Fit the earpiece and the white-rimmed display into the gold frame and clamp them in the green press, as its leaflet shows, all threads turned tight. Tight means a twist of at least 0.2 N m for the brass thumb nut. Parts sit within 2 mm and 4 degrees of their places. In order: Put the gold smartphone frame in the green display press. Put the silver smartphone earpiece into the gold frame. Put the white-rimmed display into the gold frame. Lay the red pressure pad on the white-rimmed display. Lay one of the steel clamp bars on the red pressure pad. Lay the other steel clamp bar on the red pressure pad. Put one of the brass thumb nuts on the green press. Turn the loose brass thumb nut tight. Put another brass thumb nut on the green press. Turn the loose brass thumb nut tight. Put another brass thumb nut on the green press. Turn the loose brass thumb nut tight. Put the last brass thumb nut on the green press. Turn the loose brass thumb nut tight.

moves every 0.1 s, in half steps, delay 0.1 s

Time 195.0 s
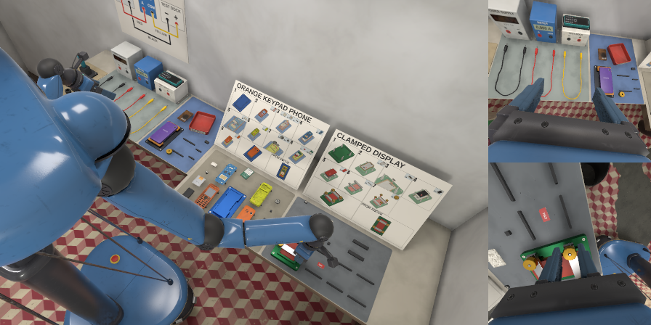C553 R569754341500600500454500411032e489699336 L378711486540577550578500437094e351712392

R500500498500454500500
R500500500500480500500
hold
hold
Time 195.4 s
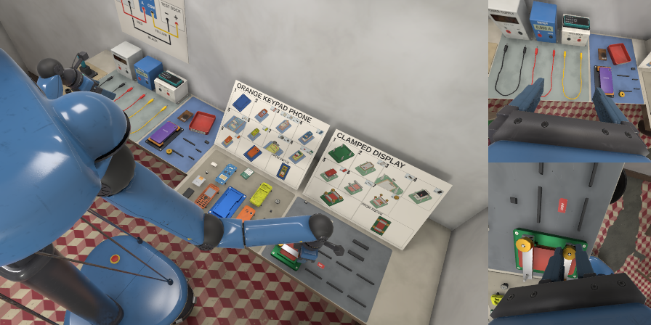C553 R569754341500600500483500401025e489699336 L378711486540577550578500437094e351712392

R500500500
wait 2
R500500500500550500500
R500500500500598500500
R500500500500614500500
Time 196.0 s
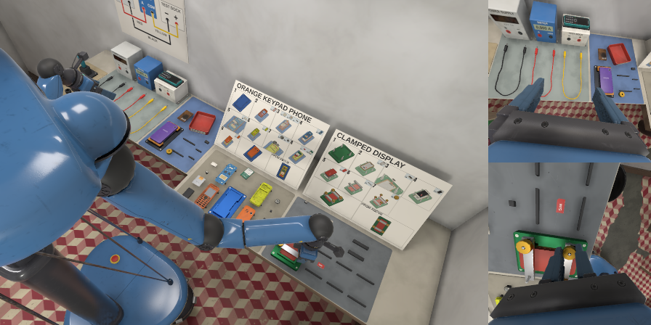C553 R569754341500600500458500409025e489699336 L378711486540577550578500437094e351712392

R500500500500614500500
R500500500500616500500
R500500500500616500500
R500500500500616500500
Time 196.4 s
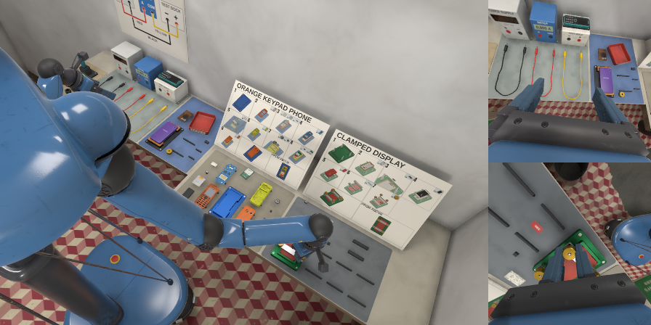C553 R569754341500600500403500476025e489699336 L378711486540577550578500437094e351712392

R500500500500614500500
R500500500500614500500
R500500500500616500500
R498500500500616500500
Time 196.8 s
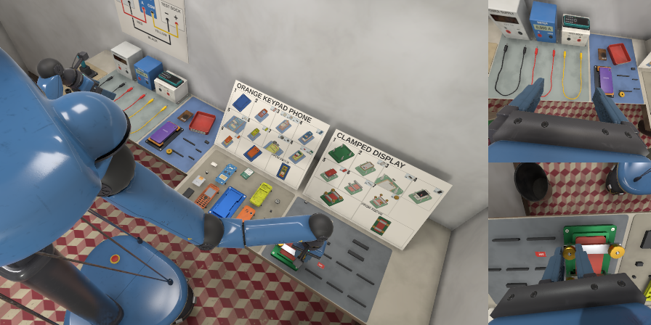C553 R569754341500600500420500560025e489699336 L378711486540577550578500437094e351712392

R498500500500616500500
R498500500500616500500
R498500500500616500500
R500500500502618500500
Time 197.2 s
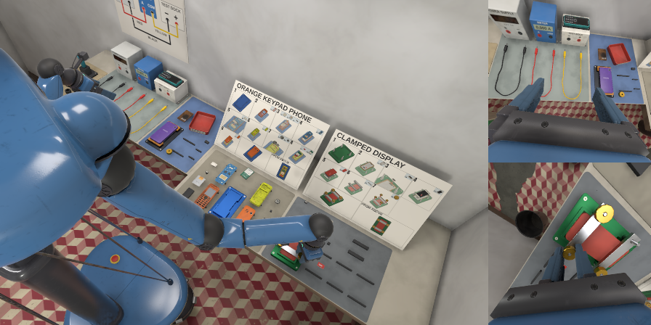C553 R569754341500600499496501600025e489699336 L378711486540577550578500437094e351712392

R500500500502614500500
R500500500500588500500
R500500500500558500500
R500500500500532500500
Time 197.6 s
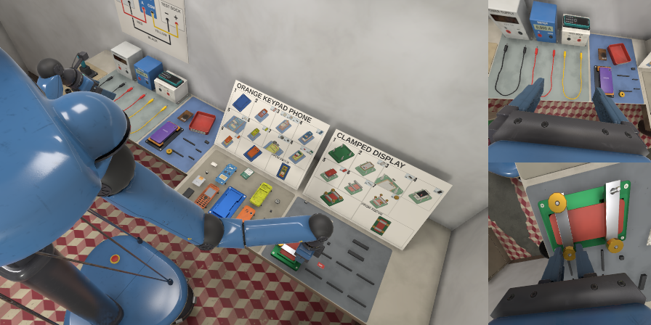C553 R569754341500600500564500577025e489699336 L378711486540577550578500437094e351712392

hold
hold
R500500500500526500500
R500500500500546500500
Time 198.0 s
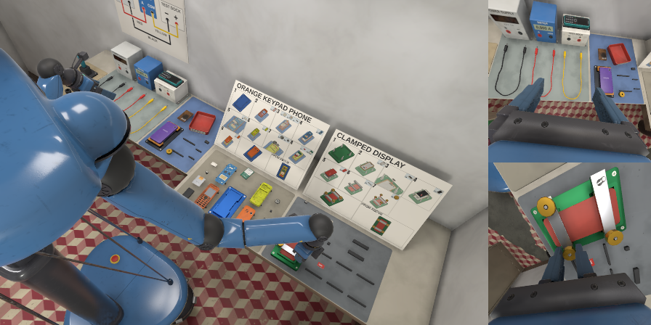C553 R569754341500600500573500569025e489699336 L378711486540577550578500437094e351712392

R500500498500532500500
R500500498500512500500
hold
hold
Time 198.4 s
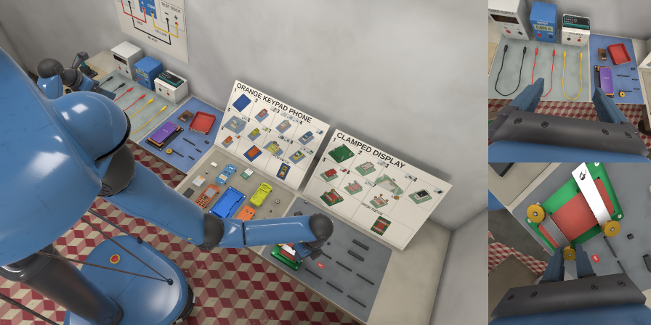C553 R569754341500600500584500554024e489699336 L378711487540577550578500437094e351712392

hold
R500500500500502500510
hold
hold
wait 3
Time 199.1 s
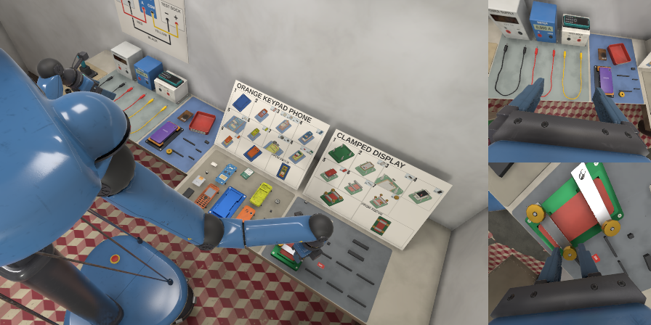C553 R569755341500600500585500553034e489699336 L378711486540577550578500437094e351712392

R500496500
R500486500
R494476503500496500500
R472472525500474500500
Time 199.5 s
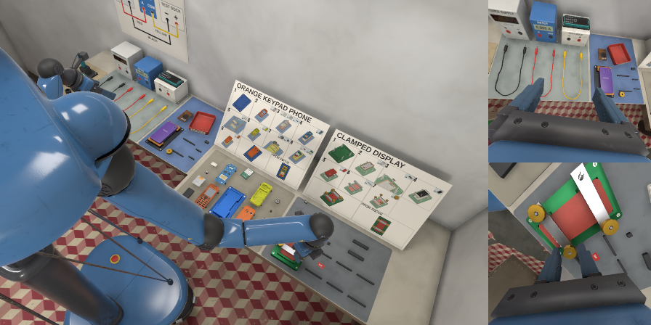C553 R568752341500600500584500554034e489699336 L378711486540577550578500437094e351712392

R445472549500448500500
R425478565500430498500
R417488572500422498503
R413494575500420498500
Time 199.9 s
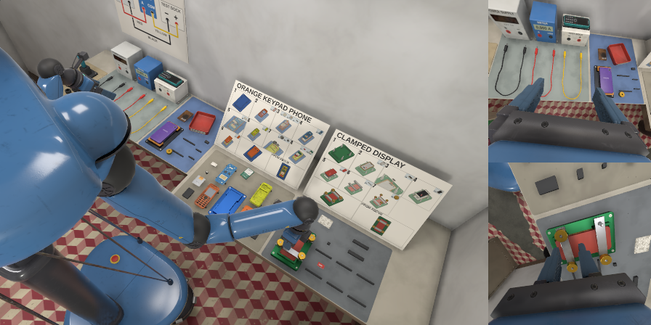C553 R553747355501600500548499587034e476705340 L378711487540577550578500437094e351712392

R413494575500418498500
R413496575500418498500
R413498577500418498500
R413498577500418498500
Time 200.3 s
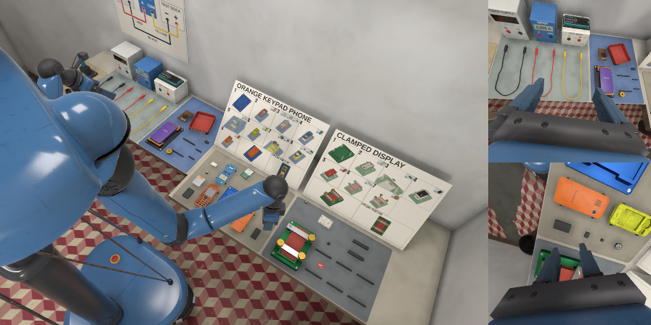C553 R534746372504600501488500599037e461710342 L378711486540577550578500437094e351712392

R413498577500418498500
R413498577500418500500
R411498575500418500500
R411500575500416500500
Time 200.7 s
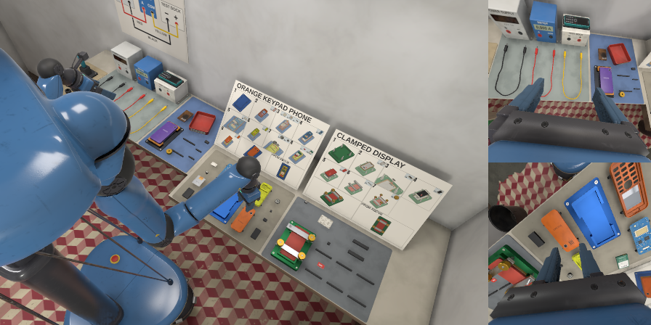C553 R515745389504600503432501573037e452712341 L378711487540577550578500437094e351712392

R413502577498416500500
R413502577498418500500
R411502577500418500500
R411502577500418500500
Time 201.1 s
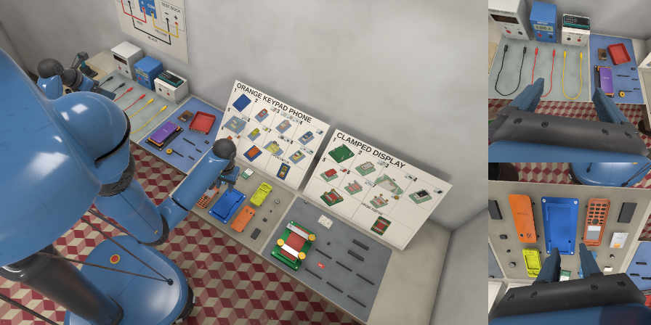C553 R496746406503600503402503518037e449712343 L378711486540577550578500437094e351712392

R413502577500418500500
R413504577500418500500
R411504577500418500500
R411504577498418500500
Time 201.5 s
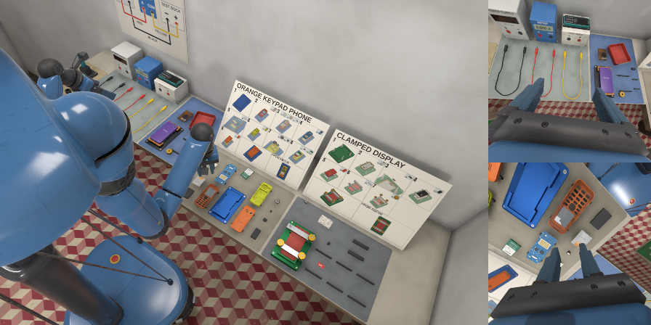C553 R476746423502600504410503456037e448711349 L378711486540577550578500437094e351712392

R413506577496418501500
R413508575496418501500
R411510575498418500500
R413512575498418500500
